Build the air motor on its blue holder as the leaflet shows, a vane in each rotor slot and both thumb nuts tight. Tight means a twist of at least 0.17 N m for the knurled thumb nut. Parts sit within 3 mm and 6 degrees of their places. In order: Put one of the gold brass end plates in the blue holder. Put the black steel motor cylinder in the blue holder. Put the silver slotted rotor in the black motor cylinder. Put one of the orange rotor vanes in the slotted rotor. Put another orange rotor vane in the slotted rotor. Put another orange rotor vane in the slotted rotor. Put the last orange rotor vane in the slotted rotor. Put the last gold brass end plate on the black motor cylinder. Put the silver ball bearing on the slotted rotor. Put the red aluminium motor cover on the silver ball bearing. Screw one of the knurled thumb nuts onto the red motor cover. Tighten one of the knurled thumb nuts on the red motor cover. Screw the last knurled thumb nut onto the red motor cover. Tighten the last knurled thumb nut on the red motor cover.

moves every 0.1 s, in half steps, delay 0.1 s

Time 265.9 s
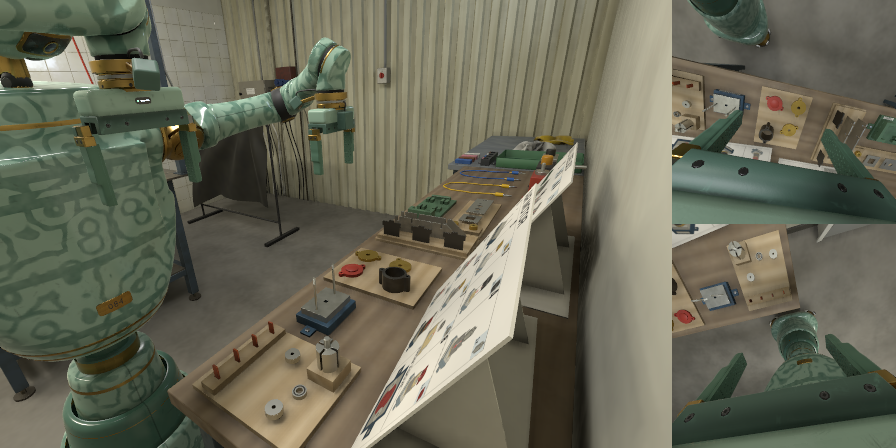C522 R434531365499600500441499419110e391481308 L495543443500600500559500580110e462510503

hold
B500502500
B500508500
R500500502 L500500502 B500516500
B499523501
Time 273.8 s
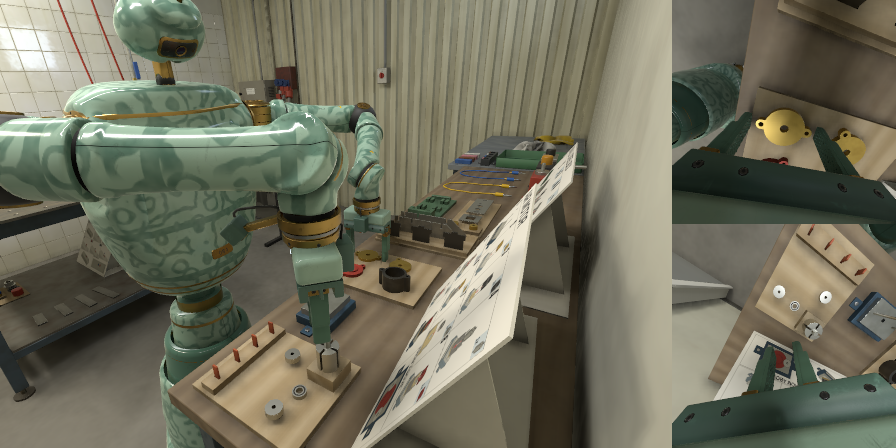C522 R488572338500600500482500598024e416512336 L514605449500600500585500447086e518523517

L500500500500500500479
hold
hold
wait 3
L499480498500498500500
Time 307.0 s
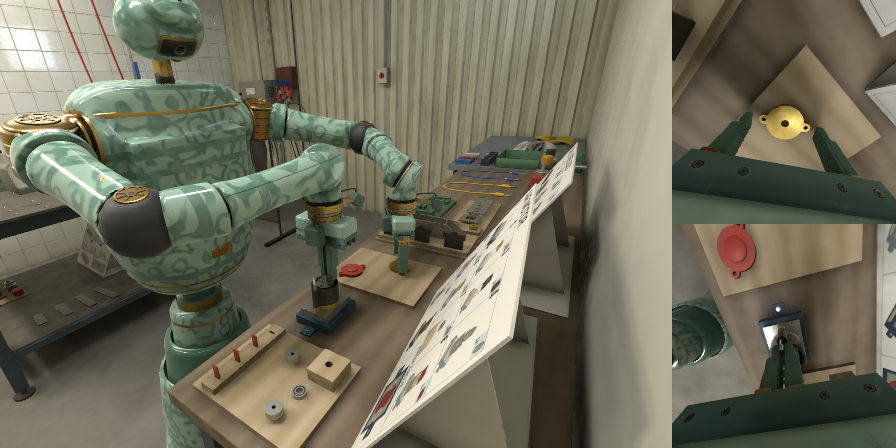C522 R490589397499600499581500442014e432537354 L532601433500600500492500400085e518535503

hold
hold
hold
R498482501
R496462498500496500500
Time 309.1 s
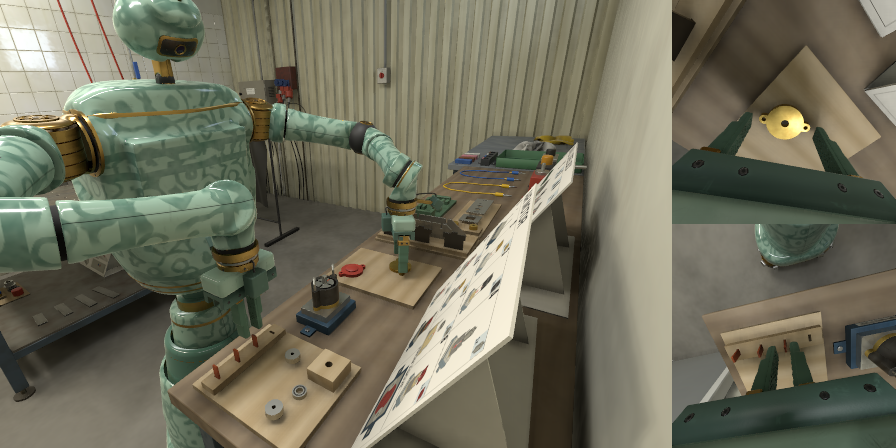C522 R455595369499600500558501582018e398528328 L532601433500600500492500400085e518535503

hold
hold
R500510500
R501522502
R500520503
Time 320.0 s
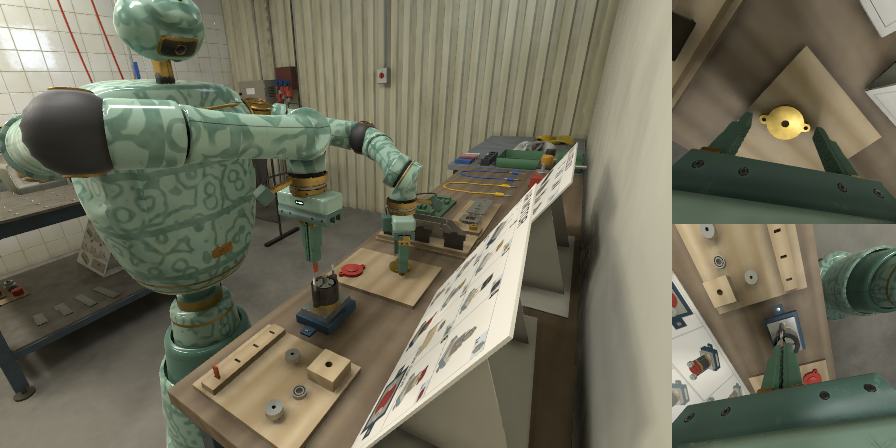C522 R484575390498600499420499560002e428508347 L532601433500600500492500400085e518535503

R499518498
hold
hold
hold
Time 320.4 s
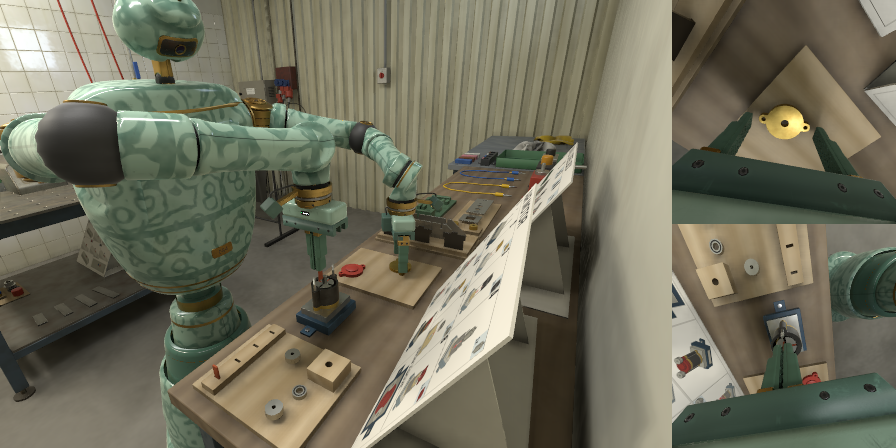C522 R485579390499600500418500558002e429511348 L532601433500600500492500400085e518535503

hold
R498502501
R498506501501500502500
R500510500
R500510500501500502500
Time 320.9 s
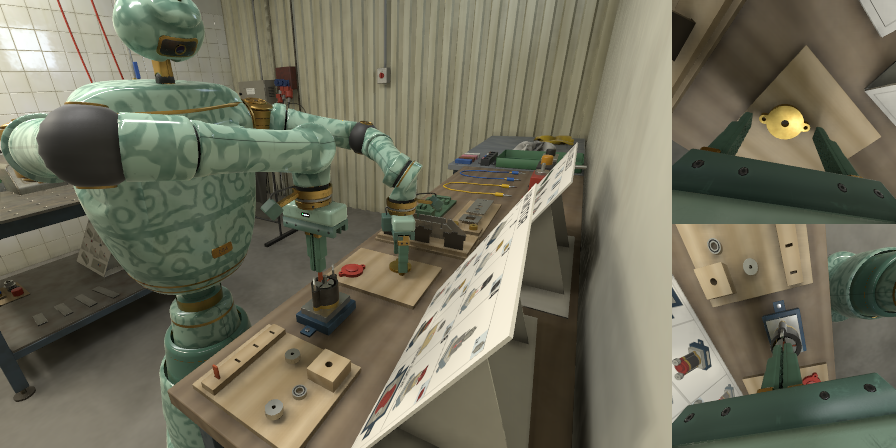C522 R485580390498600500419499558002e429511348 L532601433500600500492500400085e518535503

R498510501
R498510501
R498510501
R500510500
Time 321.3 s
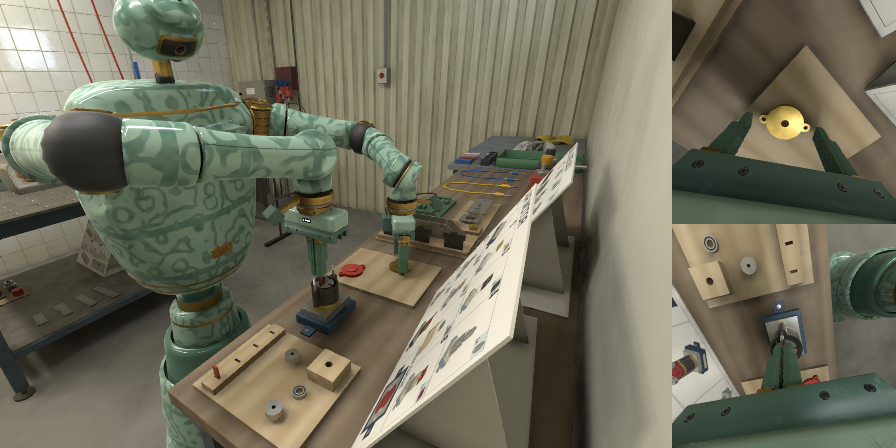C522 R485582390498600500419498558002e429513348 L532601433500600500492500400085e518535503

R500506500
hold
R498500501
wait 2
R500510500
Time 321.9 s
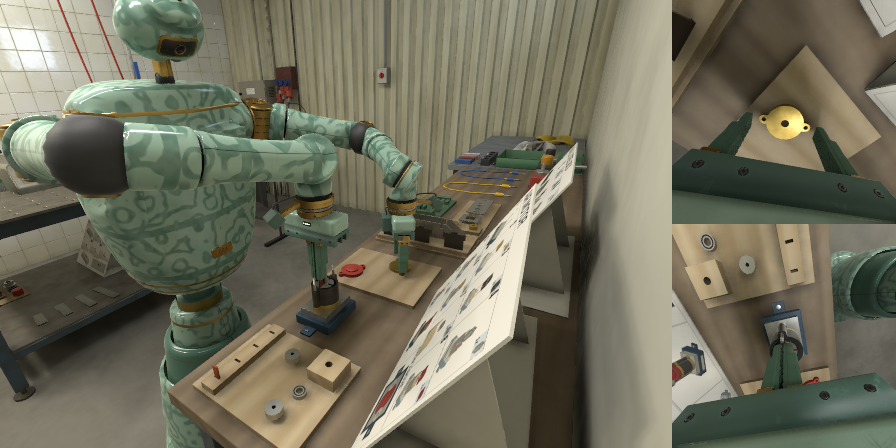C522 R485584390498600500419498558002e430514348 L532601433500600500492500400085e518535503

R497522500
R497524500
R500518500
R500508500500502500500
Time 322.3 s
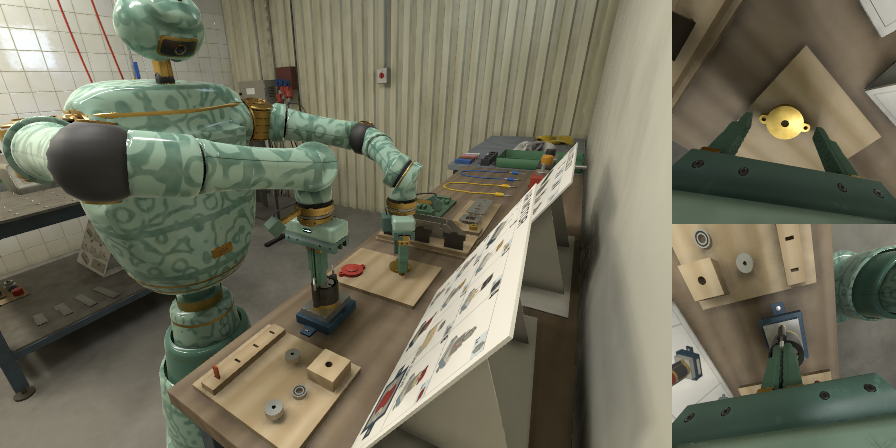C522 R485587390498600500418498558002e430516348 L532601433500600500492500400085e518535503

hold
hold
R498500501500500500512
hold
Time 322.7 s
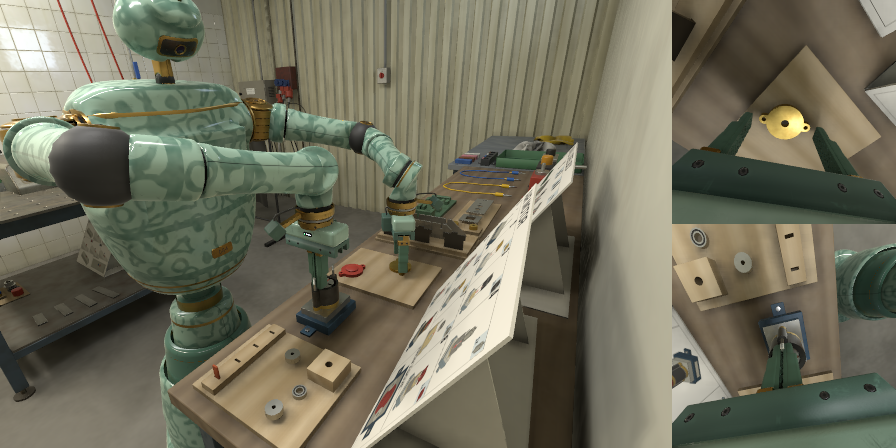C522 R485588390498600500419498559002e430517348 L532601433500600500492500400085e518535503

hold
hold
hold
hold
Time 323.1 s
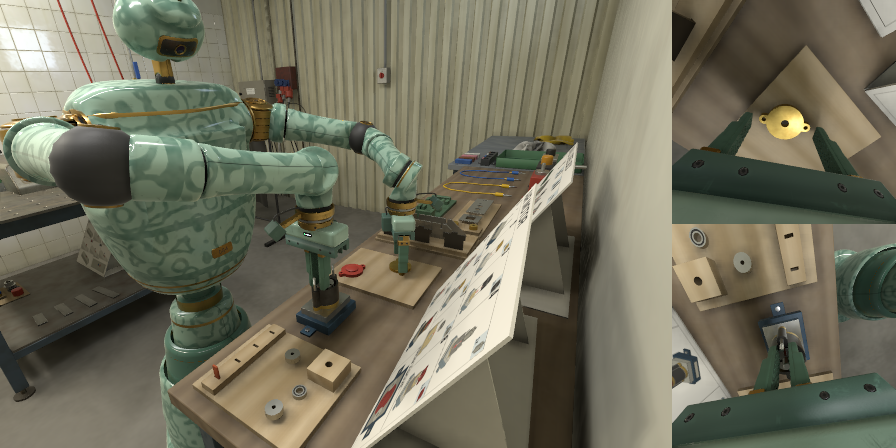C522 R485589390498600501419498559014e430517348 L532601433500600500492500400085e518535503

R500476500
R495454496500496500500
R471448474500482500500
R447458450500466500504
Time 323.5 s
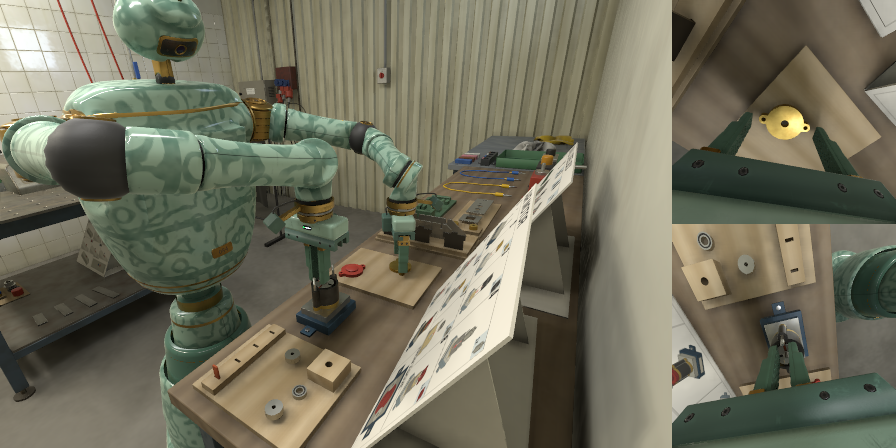C522 R484582389498600500417498556014e427512345 L532601433500600500492500400085e518535503

R430474430500448500500
R418494421500432500500
R416510417500420500500
R416518417500414500500
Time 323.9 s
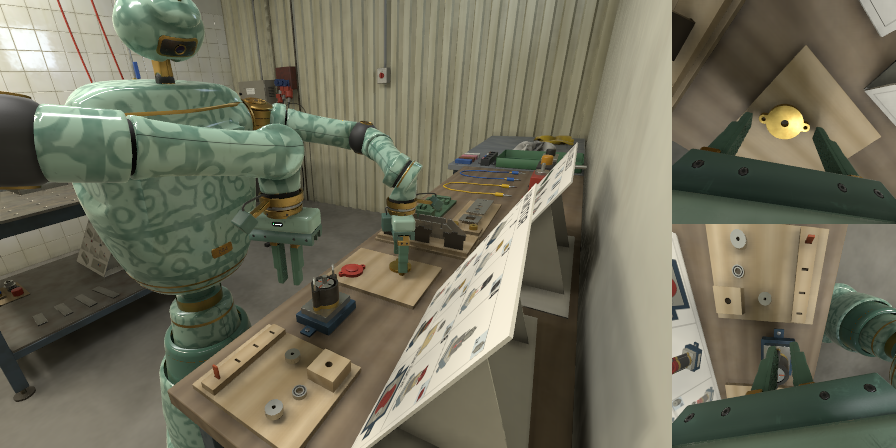C522 R471578376499600500403499525018e414507336 L532601433500600500492500400085e518535503

R416528420500412500500
R421536424498412501500
R431546434500414503500
R445552448500422503500
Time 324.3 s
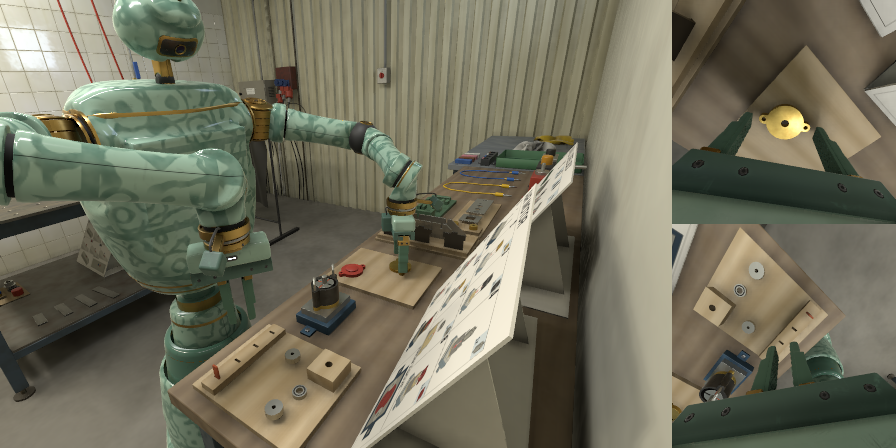C522 R454584359499600500408499461018e393507327 L532601433500600500492500400085e518535503

R467548467498434501500
R484538484500448500500
R495520496500472500500
R497506500498492501500
